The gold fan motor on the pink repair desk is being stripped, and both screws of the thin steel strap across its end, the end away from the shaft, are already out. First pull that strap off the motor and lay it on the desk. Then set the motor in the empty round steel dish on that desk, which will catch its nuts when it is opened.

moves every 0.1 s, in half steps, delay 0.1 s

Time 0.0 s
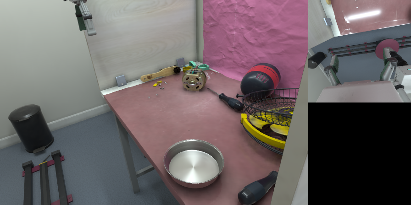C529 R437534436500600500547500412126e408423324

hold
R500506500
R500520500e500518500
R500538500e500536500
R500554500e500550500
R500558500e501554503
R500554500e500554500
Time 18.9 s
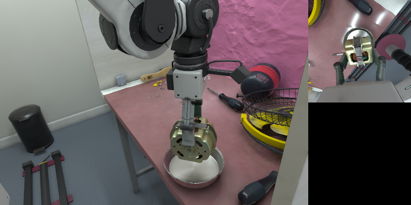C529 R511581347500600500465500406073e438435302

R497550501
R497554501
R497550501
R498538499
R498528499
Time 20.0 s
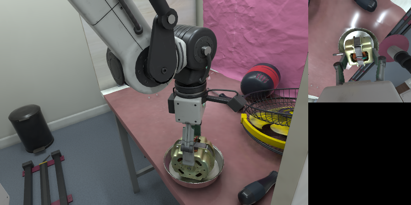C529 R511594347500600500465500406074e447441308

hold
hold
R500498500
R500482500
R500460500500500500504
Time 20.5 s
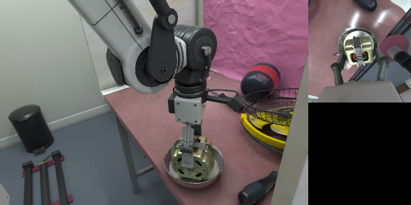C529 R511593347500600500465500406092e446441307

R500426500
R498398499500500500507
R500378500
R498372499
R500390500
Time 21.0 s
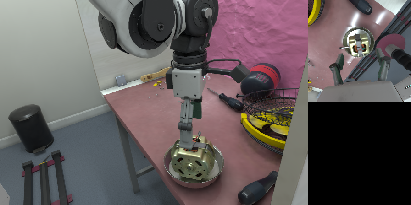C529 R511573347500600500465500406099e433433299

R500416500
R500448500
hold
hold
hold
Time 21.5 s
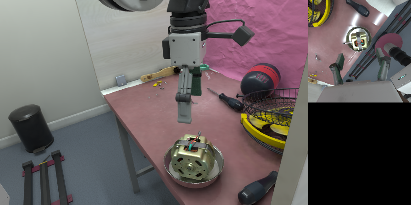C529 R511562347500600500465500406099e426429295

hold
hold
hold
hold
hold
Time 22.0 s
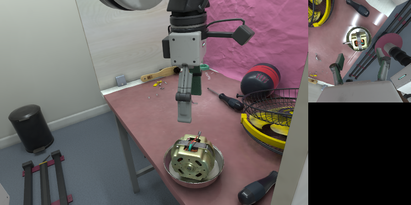C529 R511562347500600500465500406099e426429295

hold
hold
hold
hold
hold
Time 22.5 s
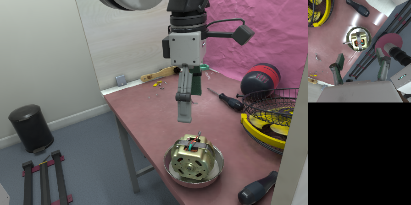C529 R511562347500600500465500406099e426429295

done
